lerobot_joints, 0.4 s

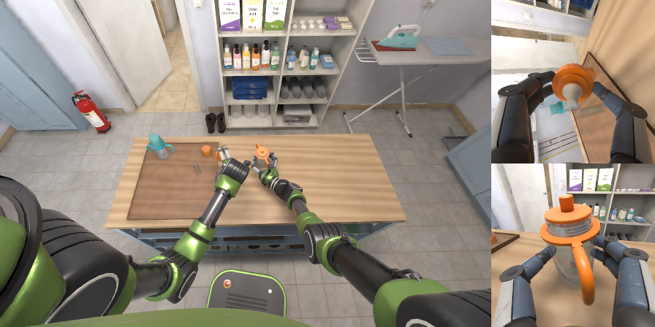R joints -13 22 31 113 -53 -45, 682 16 67, 93 35 -6, 35 -93 10, 51, tips 0 -34 145, 12 33 146, -12 34 146. L joints -19 1 99 -20 -81 50, 602 186 149, 80 46 -38, -32 -21 -92, 52, tips 0 35 145, 12 -34 147, -12 -34 146. Torso joints 775. Base. Camera 103 11 907, 53 8 -84, 15 -99 0
{"right_j1.pos": -12.6, "right_j2.pos": 22.2, "right_j3.pos": 30.8, "right_j4.pos": 113.0, "right_j5.pos": -53.3, "right_j6.pos": -44.7, "right_grip.pos": 41, "right_thumb_x.pos": 0.0, "right_thumb_y.pos": -34.4, "right_thumb_z.pos": 144.9, "right_index_x.pos": 11.5, "right_index_y.pos": 33.3, "right_index_z.pos": 146.1, "right_middle_x.pos": -11.5, "right_middle_y.pos": 34.4, "right_middle_z.pos": 146.1, "left_j1.pos": -18.9, "left_j2.pos": 0.5, "left_j3.pos": 98.8, "left_j4.pos": -20.3, "left_j5.pos": -80.6, "left_j6.pos": 49.6, "left_grip.pos": 42, "left_thumb_x.pos": 0.0, "left_thumb_y.pos": 35.4, "left_thumb_z.pos": 144.9, "left_index_x.pos": 11.5, "left_index_y.pos": -33.7, "left_index_z.pos": 146.5, "left_middle_x.pos": -11.5, "left_middle_y.pos": -34.4, "left_middle_z.pos": 146.5, "t1.pos": 775.3, "forward.pos": 0.0, "left.pos": 0.0, "turn_left.pos": 0.0}

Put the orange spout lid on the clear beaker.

{"right_j1.pos": -12.6, "right_j2.pos": 22.1, "right_j3.pos": 30.9, "right_j4.pos": 112.9, "right_j5.pos": -53.3, "right_j6.pos": -44.6, "right_grip.pos": 29, "right_thumb_x.pos": 0.0, "right_thumb_y.pos": -10.3, "right_thumb_z.pos": 138.5, "right_index_x.pos": 11.5, "right_index_y.pos": 13.4, "right_index_z.pos": 141.3, "right_middle_x.pos": -11.5, "right_middle_y.pos": 13.2, "right_middle_z.pos": 141.1, "left_j1.pos": -21.6, "left_j2.pos": 6.0, "left_j3.pos": 95.2, "left_j4.pos": -15.7, "left_j5.pos": -74.6, "left_j6.pos": 82.3, "left_grip.pos": 30, "left_thumb_x.pos": 0.0, "left_thumb_y.pos": 12.3, "left_thumb_z.pos": 139.7, "left_index_x.pos": 11.5, "left_index_y.pos": -14.8, "left_index_z.pos": 142.6, "left_middle_x.pos": -11.5, "left_middle_y.pos": -14.4, "left_middle_z.pos": 142.4, "t1.pos": 775.4, "forward.pos": 0.0, "left.pos": 0.0, "turn_left.pos": 0.0}
